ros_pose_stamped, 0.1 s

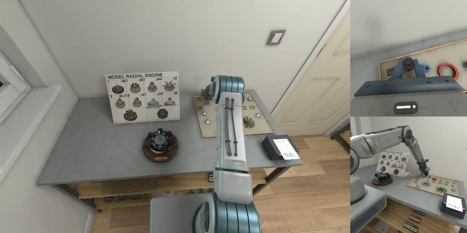R 839 -161 45, 69 -14 -71, -20 -98 -1, 28. Base. Head -5 48. Camera 2 143 768, 67 -6 -74, -9 -100 0
pose: {position: {x: 0.8386, y: -0.1609, z: 0.0454}, orientation: {x: 0.919, y: -0.096, z: 0.380, w: 0.036}}
gripper: {position: 0.0283}
base: {forward: 0.0000, left: 0.0000, turn_left: 0.000}
head: {pan: -0.086, tilt: 0.837}

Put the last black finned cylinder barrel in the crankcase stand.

pose: {position: {x: 0.8368, y: -0.1598, z: 0.0733}, orientation: {x: 0.921, y: -0.092, z: 0.376, w: 0.034}}
gripper: {position: 0.0004}
